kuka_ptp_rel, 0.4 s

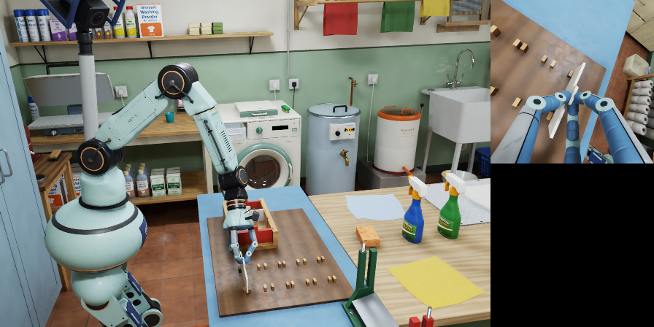R joints 25 39 115 102 -33 52, 375 -341 85, -7 -60 -80, -100 9 2, 1, tips 0 -10 147, 5 5 146, -6 5 145. Torso joints 307. Base. Camera 151 -1335 787, 22 91 -36, 97 -25 -3

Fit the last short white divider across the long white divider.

PTP_REL {A1 -0.31, A2 -9.97, A3 6.01, A4 -2.01, A5 2.96, A6 -7.74}
GRIP(12.0)
